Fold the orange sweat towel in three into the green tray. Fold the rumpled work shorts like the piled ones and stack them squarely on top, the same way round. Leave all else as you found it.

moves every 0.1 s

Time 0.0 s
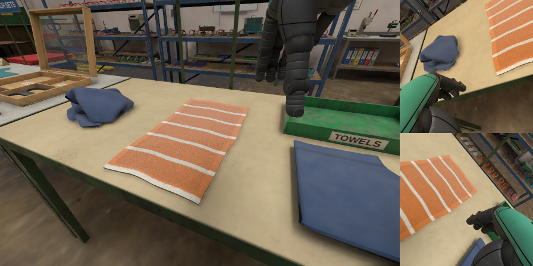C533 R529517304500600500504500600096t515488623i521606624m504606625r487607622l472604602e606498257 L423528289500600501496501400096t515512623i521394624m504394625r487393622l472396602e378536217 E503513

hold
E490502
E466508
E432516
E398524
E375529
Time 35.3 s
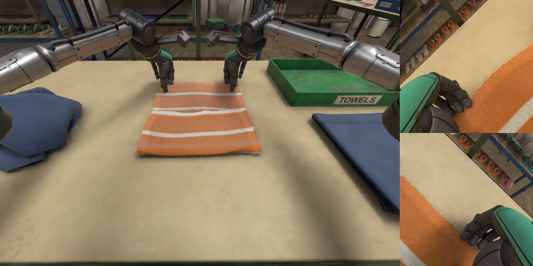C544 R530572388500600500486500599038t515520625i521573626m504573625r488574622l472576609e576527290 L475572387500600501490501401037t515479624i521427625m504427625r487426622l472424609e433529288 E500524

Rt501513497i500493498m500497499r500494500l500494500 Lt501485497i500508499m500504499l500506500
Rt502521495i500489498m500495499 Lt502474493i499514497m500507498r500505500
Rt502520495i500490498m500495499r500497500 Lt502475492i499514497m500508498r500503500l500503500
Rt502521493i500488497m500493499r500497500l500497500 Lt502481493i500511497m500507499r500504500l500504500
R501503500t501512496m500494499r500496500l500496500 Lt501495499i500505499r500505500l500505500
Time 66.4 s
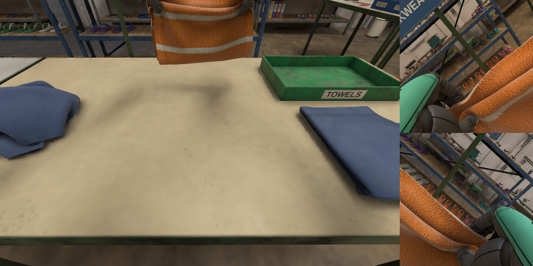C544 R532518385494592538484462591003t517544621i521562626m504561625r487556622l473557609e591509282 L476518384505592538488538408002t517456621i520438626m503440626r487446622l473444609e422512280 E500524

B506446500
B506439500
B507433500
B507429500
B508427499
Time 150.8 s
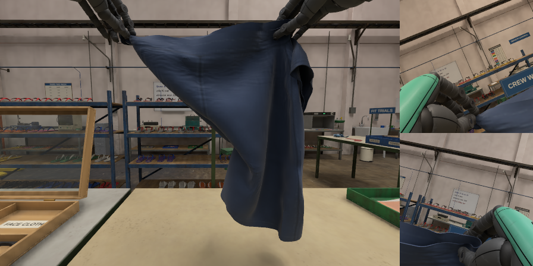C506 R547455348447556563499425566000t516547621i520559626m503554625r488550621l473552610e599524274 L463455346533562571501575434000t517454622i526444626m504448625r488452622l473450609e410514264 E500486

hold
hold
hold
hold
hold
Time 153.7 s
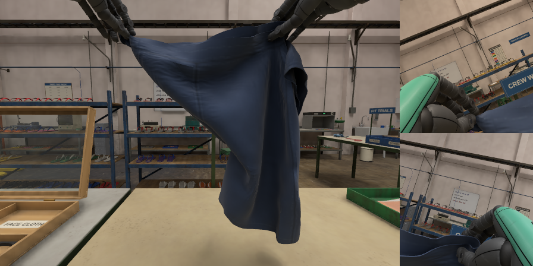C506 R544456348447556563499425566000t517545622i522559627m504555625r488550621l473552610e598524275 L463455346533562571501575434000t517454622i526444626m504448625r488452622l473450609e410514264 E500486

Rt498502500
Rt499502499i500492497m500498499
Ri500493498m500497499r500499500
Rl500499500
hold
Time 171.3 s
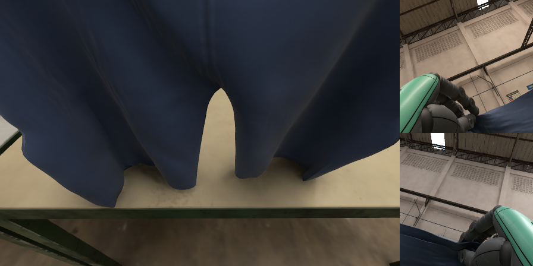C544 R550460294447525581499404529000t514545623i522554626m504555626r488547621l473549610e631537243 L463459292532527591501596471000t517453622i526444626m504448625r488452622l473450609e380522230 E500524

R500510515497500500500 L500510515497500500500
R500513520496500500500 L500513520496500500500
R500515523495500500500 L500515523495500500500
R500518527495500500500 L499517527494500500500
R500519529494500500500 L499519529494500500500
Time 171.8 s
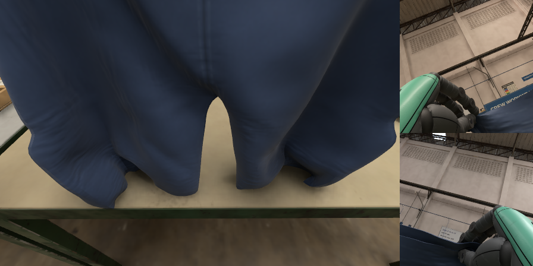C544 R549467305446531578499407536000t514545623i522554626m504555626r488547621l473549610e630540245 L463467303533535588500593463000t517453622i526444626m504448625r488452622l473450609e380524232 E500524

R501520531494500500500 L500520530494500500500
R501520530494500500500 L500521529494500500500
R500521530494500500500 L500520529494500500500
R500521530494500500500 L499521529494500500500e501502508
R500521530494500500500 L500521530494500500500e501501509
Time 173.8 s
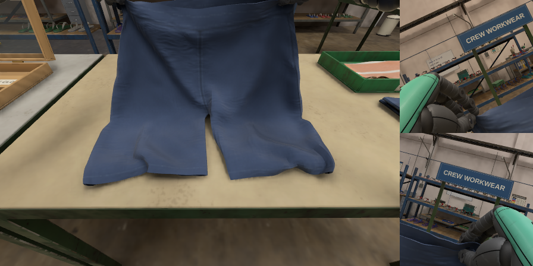C544 R548512365451561562498428570000t514545623i522555626m504555626r488547621l473549610e614553266 L462512363528567568501571430000t517453622i526444626m504448625r488452622l473450609e391531259 E500524

R500524526495502498500 L500524527495499501500
R500525526494502498500 L500524526495499501500
R500524526495502497500 L500525526495499501500
R499525526495502497500 L500524526495499501500e512501513
R499525526495502498500 L500525526495499501500
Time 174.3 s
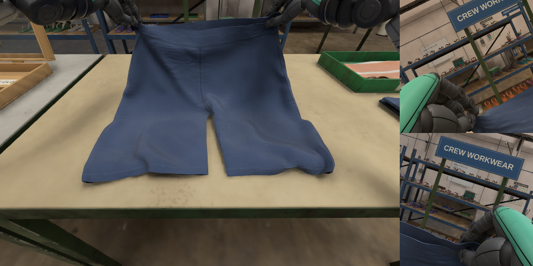C544 R548525379455569557498435576000t514545623i522555626m504555626r488547621l473549610e608554271 L462525377526574562501564423000t517453622i526444626m504448625r488452622l473450609e397533266 E500524

R500525526495502498500 L500525526495499501500
R500526525495502498500 L500526525495499501500
R500527525495502498500 L500526525495498501500
R500527524495503497500 L500527524495498502500
R500526523495503497500 L501527524495498503500
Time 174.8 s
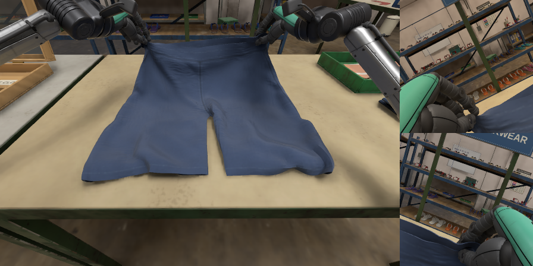C544 R548538390459575552498442582000t514545623i522555626m504555626r488547621l473549610e600554277 L461538388524580556501557418000t517453622i526444626m504448625r488452622l473450609e405535273 E500524

R499527523495503496500 L500527523495498504500
R499528523495503496500 L501527523495498504500e521501514
R500528522495503496500 L501528523495497504500e523501514
R500529521495502496500 L500527522496497504500e524502514
R500526519495502496500 L500527520495497504500e524502511
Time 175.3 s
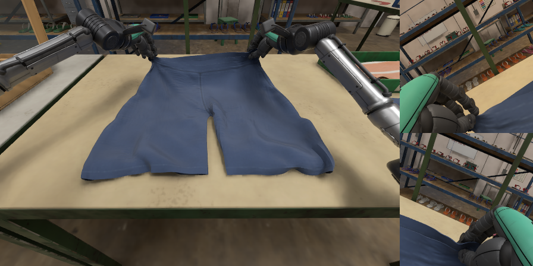C544 R547554403467583546498451587000t514545623i522555626m504555626r488547621l473549610e590553283 L461554401516586548501548412000t517453622i526444626m504448625r488452622l473450609e416536281 E500524

R499525518495502496500 L500525517495498504500
R500520515496503496500 L501521515496498504500
R500518511496502496500 L501517512497498503500
R500513508497502497500 L500513509497498502500
R500509505498501498500 L500509505498499502500
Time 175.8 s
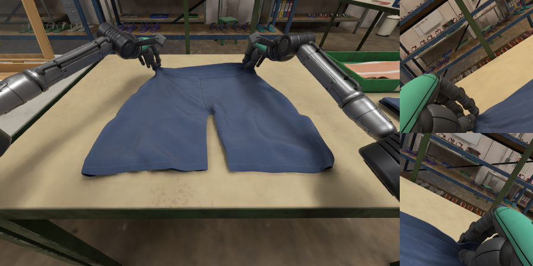C544 R547565410473588540498458591000t514546623i522555626m504555626r488547621l473549610e580549287 L461565408510590541502542409000t517453622i526445626m504448625r488452622l473450609e427537286 E500524

R500504503499501499500 L500504503
hold
hold
hold
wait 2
R501499501
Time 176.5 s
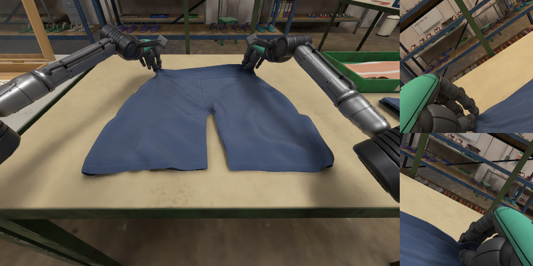C544 R547566411474588539498459591000t514546623i522555626m504555626r488547621l473549610e578548288 L461566409509591541501541409000t517453622i526445626m504448625r488452622l473450609e429537286 E500524

hold
hold
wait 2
R502501500 L500501499
R503502501 L501502500
R504504502 L503503500
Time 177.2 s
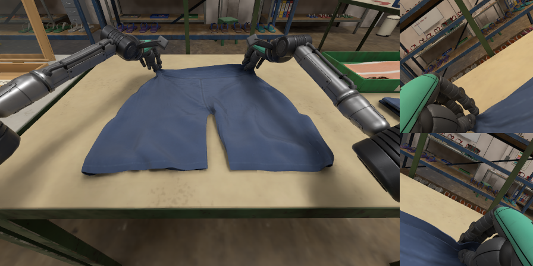C544 R548567411474588539498459591000t514546623i522555626m504555626r488547621l473549610e578548288 L461567409509591541501541409000t517453622i526445626m504448625r488452622l473450609e429538287 E500524

R505504502 L504504500
R505504502 L504504500
R504503502i497480491 L503503500
R502502501t504518491i497486494m500492496r500504501l499503500
R501500500t502501499i498497498m500500498r500510501l500507500
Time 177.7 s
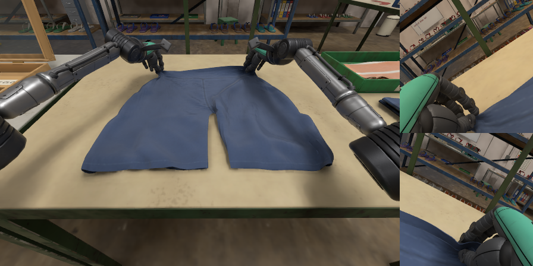C544 R549569412474588539498459591000t514546623i521555626m504555626r488548621l473550610e577547289 L463568409509591541501541409000t517453622i526445626m504448625r488452622l473450609e430538287 E500524

Rt502488501i500506499m500506499r500508499l499516501
Rt502486502i500506499m501506499r500511500l500511500
Rt501486502i500505499m501506500l500507499
Rt500494501i500502500m500502500
Rt500499500
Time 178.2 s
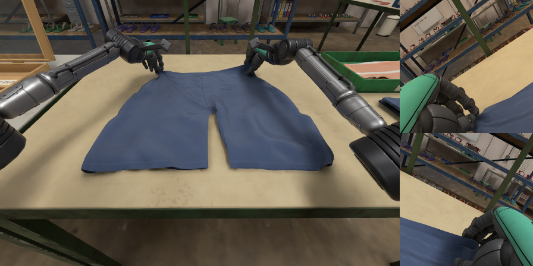C544 R550569412474588539498459591017t515531625i521562625m504562625r487562622l472564609e577547289 L463569409509591541501541409000t517453622i526445626m504448625r488452622l473450609e430538287 E500524

Rt500499500i500502500m500502500r500503500l500503500
Rt500497500i500504500m500504500r500505500l500505500
Rm500504500
hold
Rt500498500i500502500m500502500r500502500l500502500
Rt500495500i500504500m500504500r500504500l500504500
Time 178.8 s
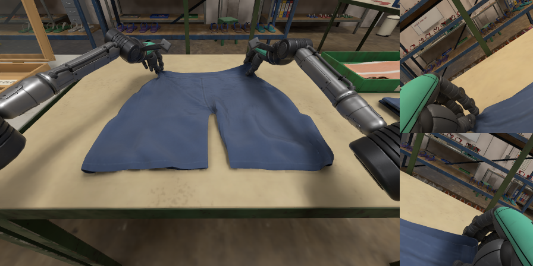C544 R549569412474588539498459591025t515527625i521567625m504567625r487568622l472570609e577547289 L463568409509591541501541409000t517453622i526445626m504448625r488452622l473450609e430538287 E500524

Ri500504500m500504500
hold
hold
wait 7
R500496500m500501500r500501500l500501500
R500491499500500499500t500498500i500502500m500502500r500502500l500502500
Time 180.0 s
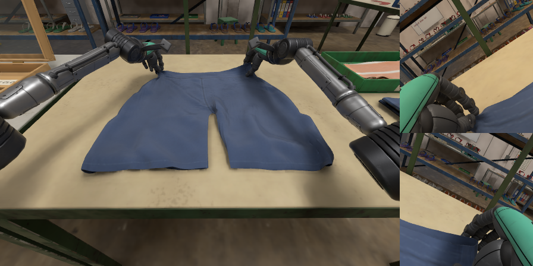C544 R550568412474588539498459591032t515523625i521570625m504571625r487571622l472573609e577547289 L463568409509591541501541409000t517453622i526445626m504448625r488452622l473450609e430538287 E500524

R500485499500501498500
R501482498500501497500t500498500i500502500m500502500r500502500l500502500
R500478497500501497500t500498500
R500476495499500496500i500501500
R498472489498499495500e510489499
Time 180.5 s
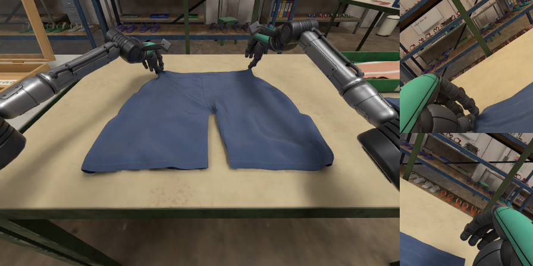C544 R550558411480590539497460592037t515521624i521573625m504573625r487573622l472575609e578544289 L463568409509591541501541409000t517453622i526445626m504448625r488452622l473450609e430538287 E500524

R496471481497497495500e517491497
R493473472496496495500
R492476467496496495500
R491482465496494495500
R490488466497491496500
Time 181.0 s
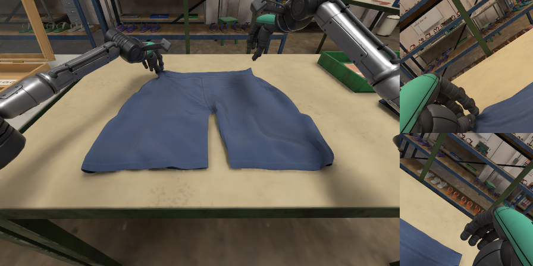C544 R547547396486593532487466593038t515520624i521573625m504573625r487574622l472575609e588542286 L463568409509591541501541409000t517453622i526445626m504448625r488452622l473450609e430538287 E500524

R489491466497489497500
R489492466497489497500
R487493464497488497500
R486493463498488497500
R485494462498488497500
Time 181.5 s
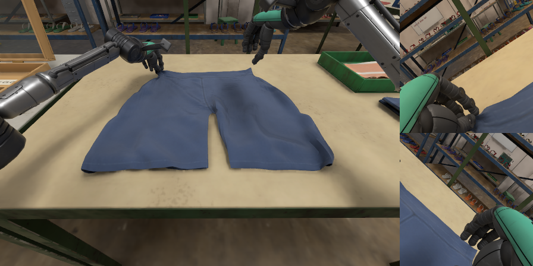C544 R541543378486595527467470589038t515520624i521573625m504573625r487574622l472575609e597545282 L463568409509591541501541409000t517453622i526445626m504448625r488452622l473450609e430538287 E500524

R484495462497488497500e513500492
R483495462497488498500
R483495462497488498500
R482496463497488498500
R482497463497488497500
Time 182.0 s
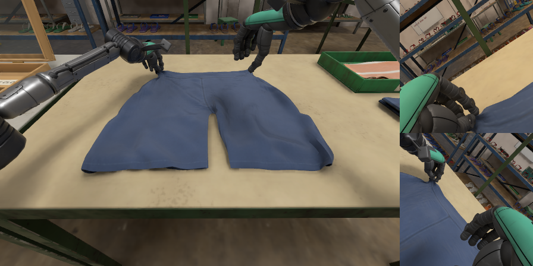C544 R533541359486597520449475582038t515520624i521573625m504573625r487574622l472575609e602546278 L463568409509591541501541409000t517453622i526445626m504448625r488452622l473450609e430538287 E500524

R481498464497488497500
R481498464498488497500
R481498465498488498500
R481499466498488498500
R480500468498488498500
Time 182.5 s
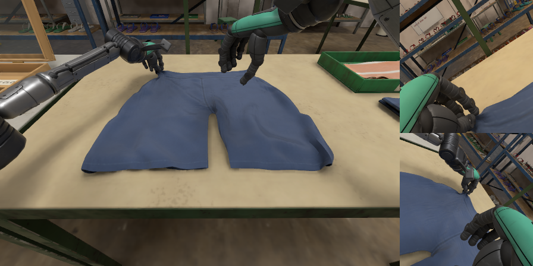C544 R524541343487598515433480572038t515520624i521573625m504573625r487574622l472575609e603546277 L463568409509591541501541409000t517453622i526445626m504448625r488452622l473450609e430538287 E500524

R479502468498487498500e499499501
R478503468498487498500
R478503468498488499500
R477504469498488499500
R476505469499488498500
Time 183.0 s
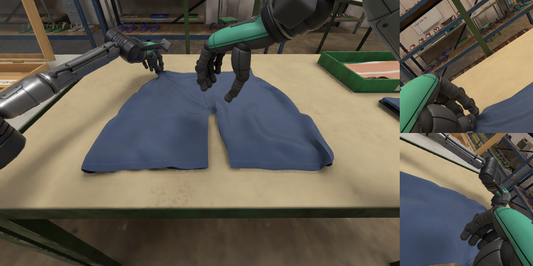C544 R513543325488599509418484555038t515520624i521573625m504573625r487574622l472575609e602547278 L463568409509591541501541409000t517453622i526445626m504448625r488452622l473450609e430538287 E500524

R475506469499487498500
R474507469498487498500
R475507471498488499500
R476507473499489499500
R478507476499489499500
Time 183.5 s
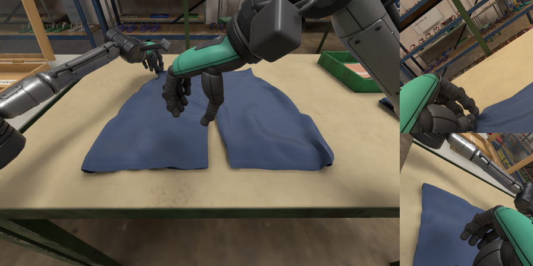C544 R500547310489599505408488536038t515520624i521573625m504573625r487574622l472575609e596549281 L463568409509591541501541409000t517453622i526445626m504448625r488452622l473450609e430538287 E500524

R480507479499490499500
R483506482499492499500
R486505485499494499500
R490504489500496499500
R493502493500497500500
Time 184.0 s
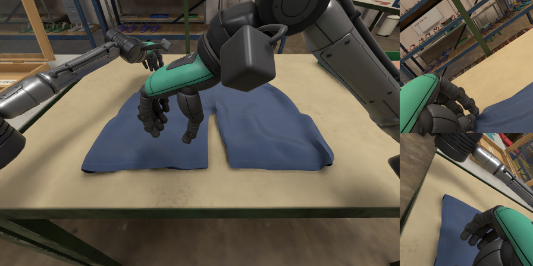C544 R493550302491600503404490526038t515520624i521573625m504573625r487574622l472575609e591550284 L463568409509591541501541409000t517453622i526445626m504448625r488452622l473450609e430538287 E500524

R496501496
hold
hold
hold
Re505491500
Re512479499
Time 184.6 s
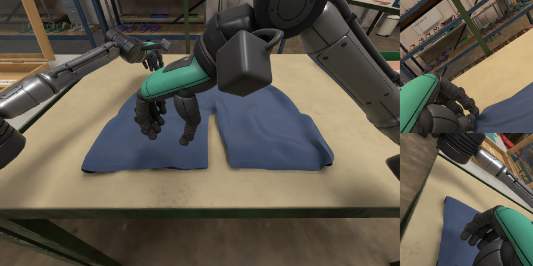C544 R493550302490599503404490525038t515520624i521573625m504573625r487574622l472575609e591550284 L463568409509591541501541409000t517453622i526445626m504448625r488452622l473450609e430538287 E500524

R500499500e517470497
Re516468496
Re515468495
Re512471495
L500500500
